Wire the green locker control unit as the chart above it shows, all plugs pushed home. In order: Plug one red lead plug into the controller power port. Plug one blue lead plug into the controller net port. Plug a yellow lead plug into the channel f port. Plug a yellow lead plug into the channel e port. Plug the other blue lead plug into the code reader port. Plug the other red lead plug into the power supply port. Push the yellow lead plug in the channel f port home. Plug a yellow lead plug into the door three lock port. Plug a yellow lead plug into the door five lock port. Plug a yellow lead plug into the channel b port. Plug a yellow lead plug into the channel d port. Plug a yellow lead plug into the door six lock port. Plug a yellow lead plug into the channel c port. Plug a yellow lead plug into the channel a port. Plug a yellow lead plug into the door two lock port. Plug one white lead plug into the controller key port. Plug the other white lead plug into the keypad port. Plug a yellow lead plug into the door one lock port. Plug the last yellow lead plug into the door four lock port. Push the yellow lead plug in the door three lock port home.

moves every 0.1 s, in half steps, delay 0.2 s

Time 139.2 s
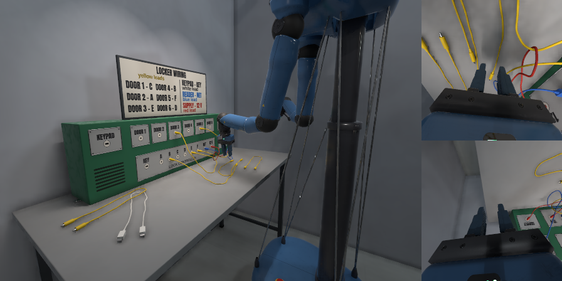C510 R612544622458588521455500411029e636519534 L525573543513597519417501555028e562516464

L523512550514508491500
L513520525510504495500
L506516508
L501506501
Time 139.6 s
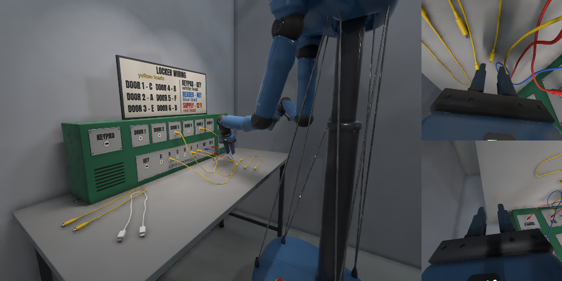C510 R612545622458588521455500411029e636519534 L532575558524592530421500561028e558514472

hold
hold
L499516499
L500534497
L500540494
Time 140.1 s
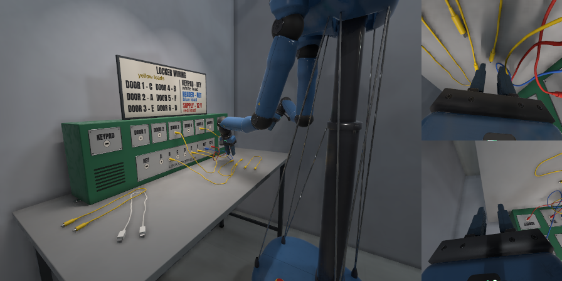C510 R612545622458588521455500411029e636519534 L532577559524592531421500561028e558514472

L500538494
L500532494
L498524496500500500500
L500512497
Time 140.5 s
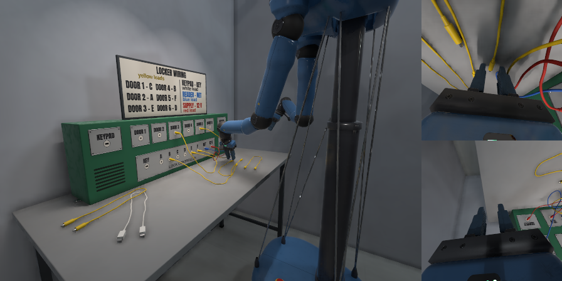C510 R612545622458588521455500411029e636519534 L532585558524592531421500561028e558513473

hold
L501502499500500500472
hold
hold
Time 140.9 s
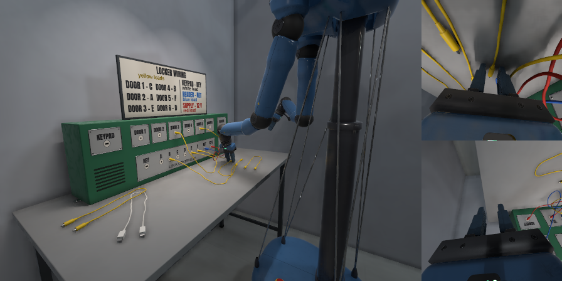C510 R612545622458588521455500411029e636519534 L532587557524592531421500561028e558513473

hold
hold
hold
hold
hold
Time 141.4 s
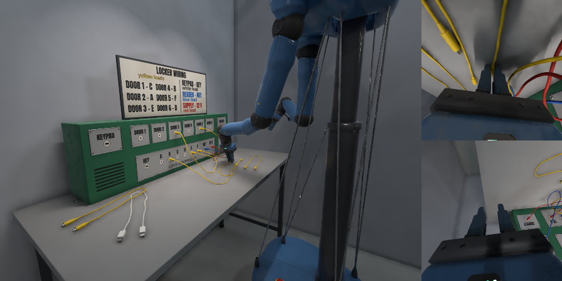C510 R612545622458588521455500411029e636519534 L532587557524592531421500561010e558513473

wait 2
L495476493
L488448484500498500500
L472442462500480500500
L458452439499460499500
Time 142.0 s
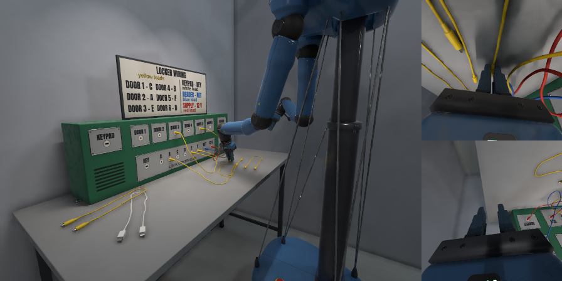C510 R612545622458588521455500411029e636519534 L531584556524592531421500561010e558514472

L449470425499444499500
L443484420497434500500
L440482417500432500500
L438474413500432500500
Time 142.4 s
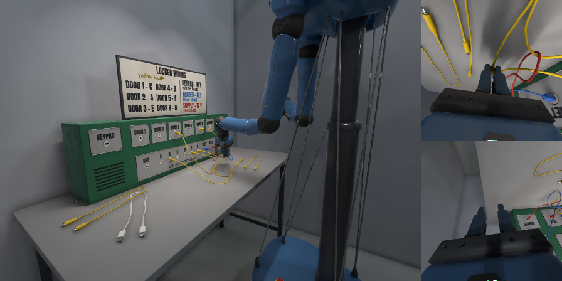C510 R612544622458588521455500411029e636519534 L520574540510592537403501525010e565518457

L437464412499430501500
L431458415497430503500
L421466433496432502500
L411478456495432503500
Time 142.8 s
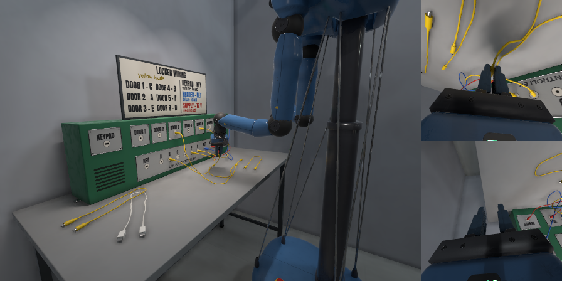C510 R612545622458588521455500411029e636519534 L508568523492592538402500480010e571519449

L396488485493432507500
L386496508491434510500
L390502525494448510500
L406508534496464510500
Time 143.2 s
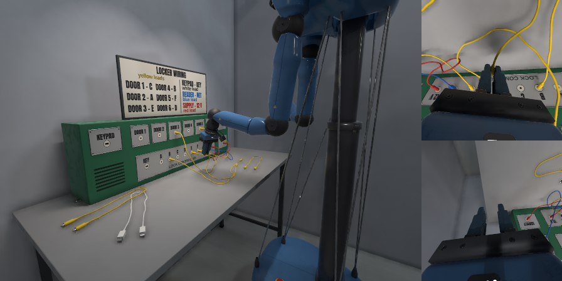C510 R612544622458588521455500411029e636519534 L487564516473593525425496434010e568519451

L432514531498480506500
L460516524500492503500
L480510514
hold
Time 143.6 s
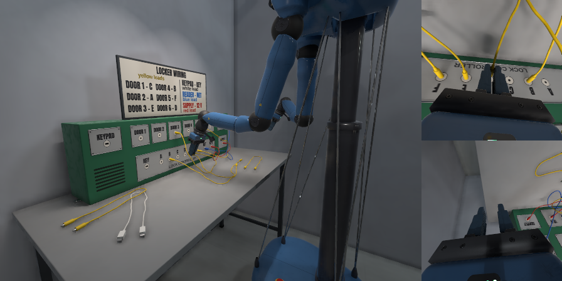C510 R612545622458588521455500411029e636519534 L469567522463592515443490419010e554515462

L499500501
hold
hold
hold
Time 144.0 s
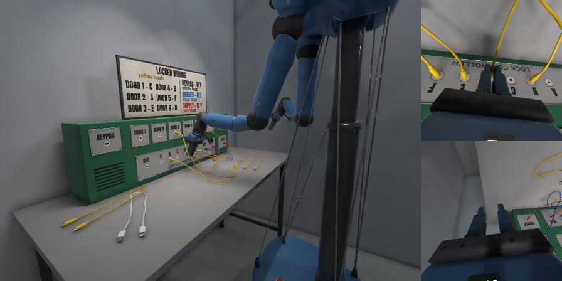C510 R612545622458588521455500411029e636519534 L467568523463592515443490418010e551514464

L497500503
L495500506
L493500507
L493498507
L491498508
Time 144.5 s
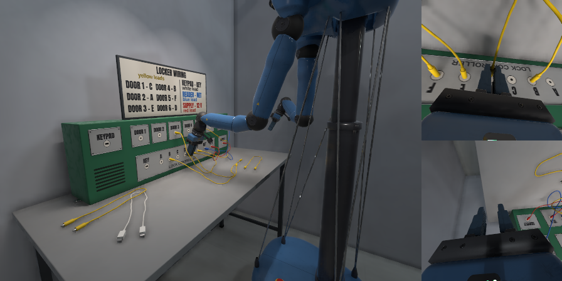C510 R612545622458588521455500411029e636519534 L466568524463592515443490418010e550514465

L489500509
L485500511
L480498514
L477498517
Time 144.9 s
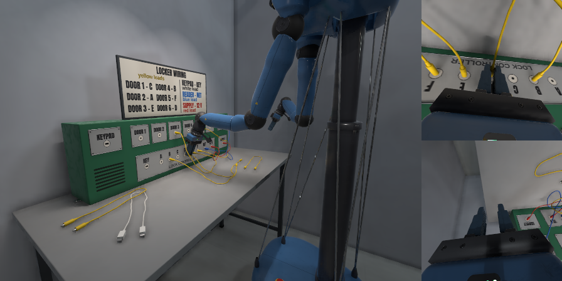C510 R612544622458588521455500411029e636519534 L465568525463592514443490418010e548513467

L473498519500500503500
L478498515
L480498514
L491498508
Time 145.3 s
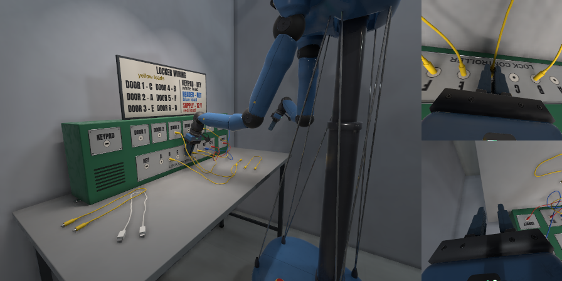C510 R613544622458588521455500411029e636519534 L464568526465593512443489418010e546511469

L500498500
L503498500
L501498501503502503500
hold
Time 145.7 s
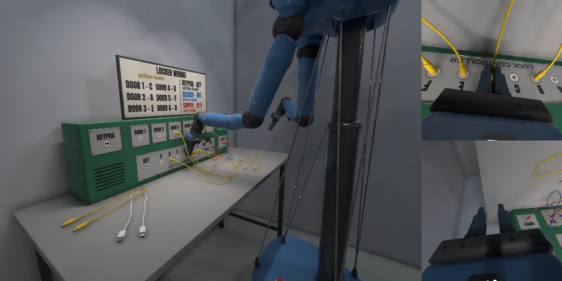C510 R612545622458588521455500411029e636519534 L464568526463592513443489418010e548513467

hold
L500498500500500500500 B500500500
hold
hold
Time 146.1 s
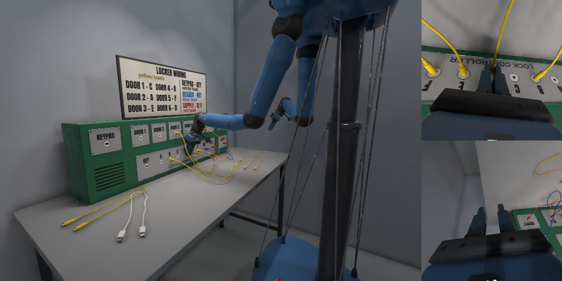C510 R612544622458588521455500411029e636519534 L464568526463592514443489419010e548513467

hold
L500500500500500500516
hold
hold
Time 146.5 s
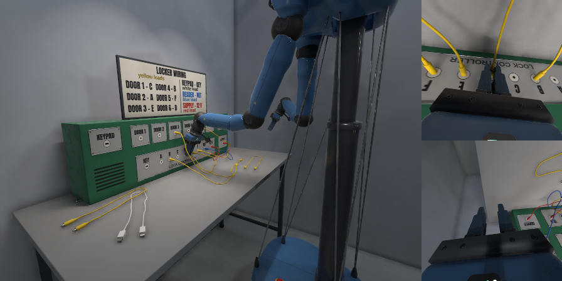C510 R612545622458588521455500411029e636519534 L464568526463592514443489419010e548512467

hold
hold
hold
hold
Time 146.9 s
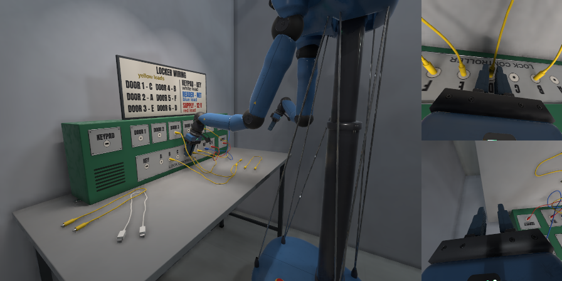C510 R612545622458588521455500411029e636519534 L464568526463592514443489419026e548512467

hold
L511470496501500501500
L530442497501504501500
L563444516500520497503
L597462538497536495500
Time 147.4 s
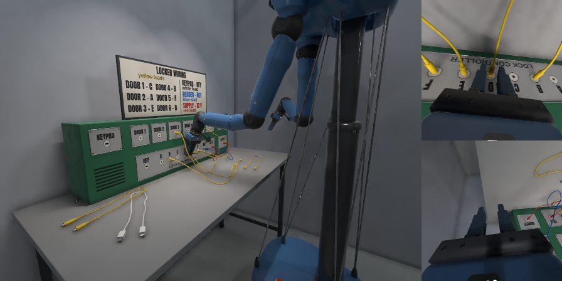C510 R612545622458588521455500411029e636519534 L465563525463592515443490419026e550514466

L621486551497548492500
L630502559497558492500
L632510559498564493500
L635516556499568492500
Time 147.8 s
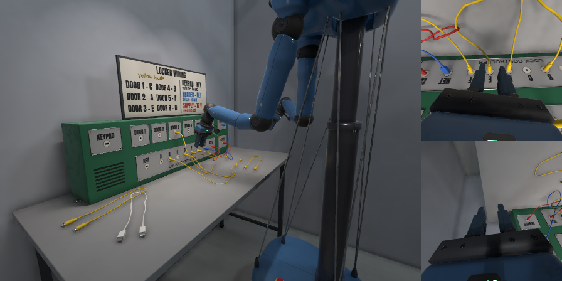C510 R612545622458588521455500411029e636519534 L484557532470593521425491435029e557516463

L634520554502570491500
L631522557502574491500
L627528562504576493500
L619534562507574493500
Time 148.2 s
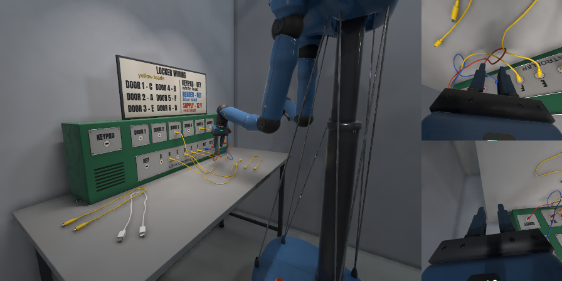C510 R612545622458588521455500411029e636519534 L516560546491594532401496486029e565517461

L610540554507568493500
L596544545507558493500
L563546529507538495500
L532542512504520498500
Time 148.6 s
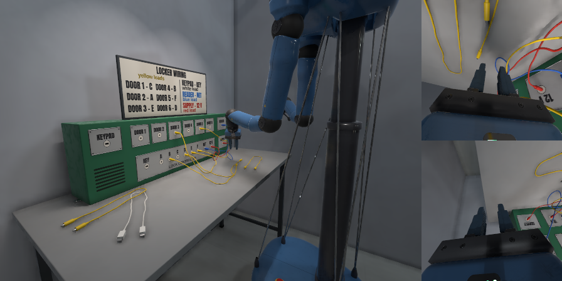C510 R612545622458588521455500411029e636519534 L539567558511593535405499532029e565517465

L513526503501508499500
L504510501
hold
hold
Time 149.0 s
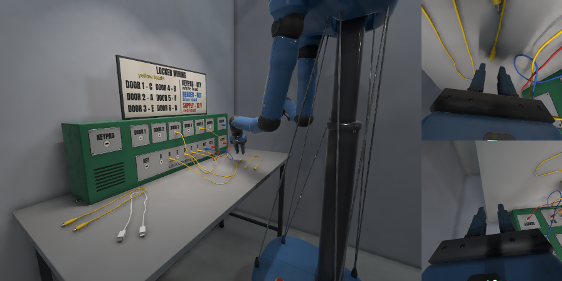C510 R612545622458588521455500411029e636519534 L548575562520592534413500550029e565516467

L501518499
L500536497
L500542497
L498542496
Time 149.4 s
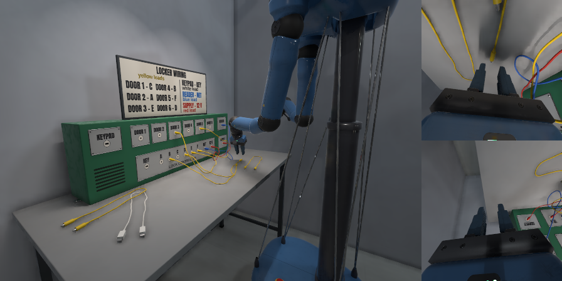C510 R612545622458588521455500411029e636519534 L548579561520592534413500550029e565516468

L500534494
L500524494
L500512497
hold
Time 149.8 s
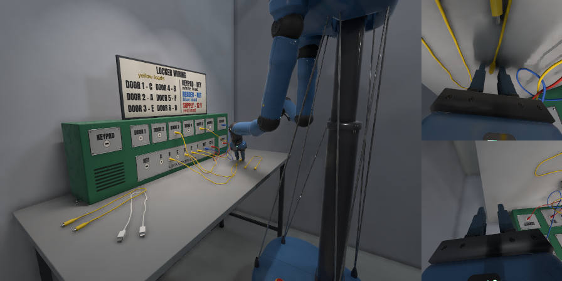C510 R612545622458588521455500411029e636519534 L548587561520592534413500550029e565516468

hold
L500504500499500501471
hold
hold
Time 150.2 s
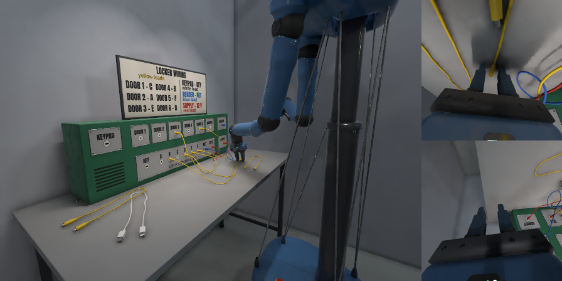C510 R612544622458588521455500411029e636519534 L547587560520592535413500550029e565516468

hold
L500504500
L499504501500500500500
hold
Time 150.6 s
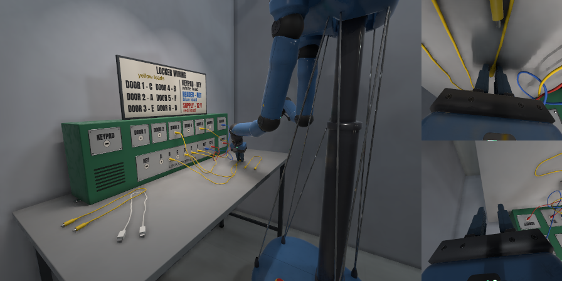C510 R612544622458588521455500411029e636519534 L548587560519592534413500550011e565516468

hold
L500476503
L500442506501500499500
L499408507
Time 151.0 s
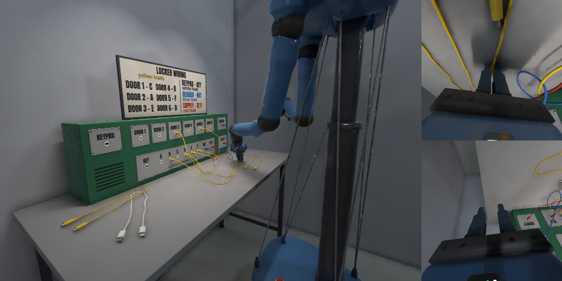C510 R612545622458588521455500411029e636519534 L548587560519592534413500550010e565516468

L498388506499496499500
L481388507494478500500
L461398511490456502500
L449422516487442502500
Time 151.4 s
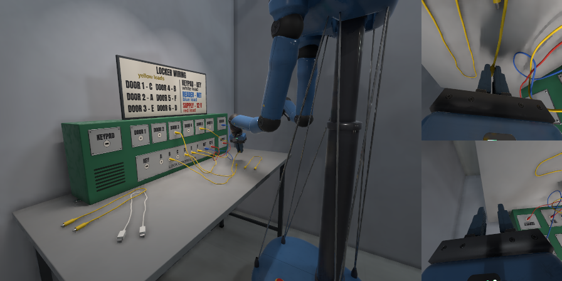C510 R612545622458588521455500411029e636519534 L547566562518592535411500546010e565516468

L443444519487434502500
L440458519492432503500
L440462519496432504500
L442462518499432504500
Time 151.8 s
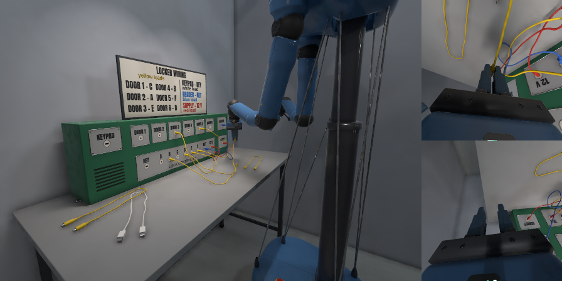C510 R612545622458588521455500411029e636519534 L537552564504595532400501510010e563514473

L442460518502430504500
L440458519506430505500
L439456521507434507500
L439458521509440505500
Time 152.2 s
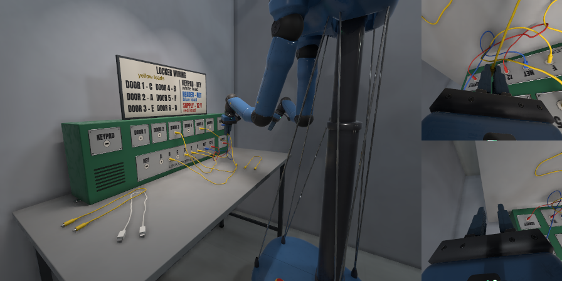C510 R612545622458588521455500411029e636519534 L524543569486595528409499458010e560511481

L440462522509448505500
L449476524506468502500
L462488522503488503500
L477494514501496501500
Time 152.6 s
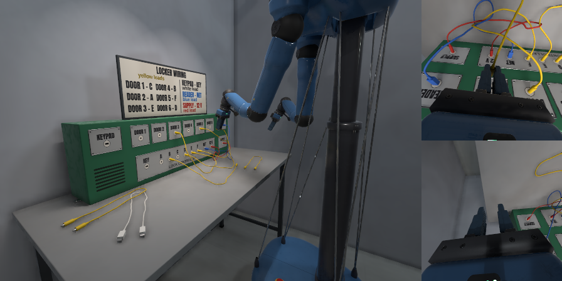C510 R612545622458588521455500411029e636519534 L509534574469592523440500420010e555505492

L492498503
hold
L501500499
hold
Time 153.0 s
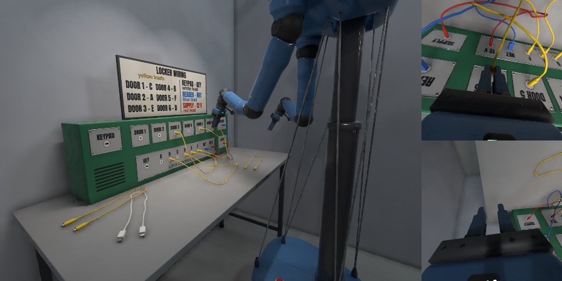C510 R612545622458588521455500411029e636519534 L504533577468592522443500418010e553503493

hold
L497498503
L495498506
L493498505
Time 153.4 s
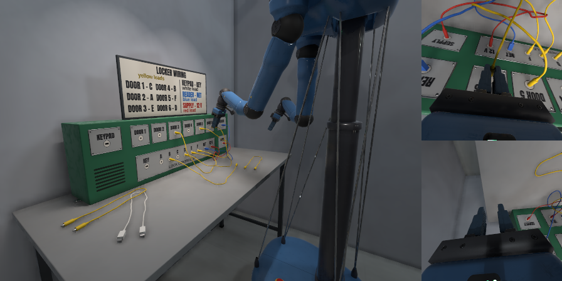C510 R612545622458588521455500411029e636519534 L504533577468592523443500418010e553503493

L492498503
L489498506
L488500508
L485500511
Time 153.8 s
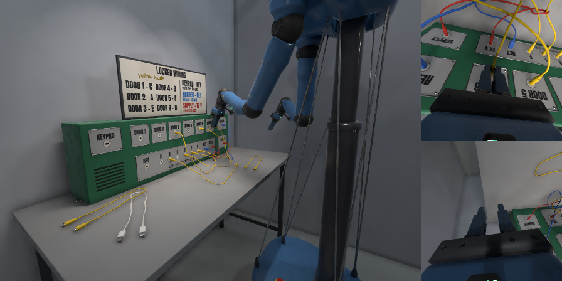C510 R612545622458588521455500411029e636519534 L502533578468592522443500418010e552502495

L481500515
L477500517
L474500517
L480500514
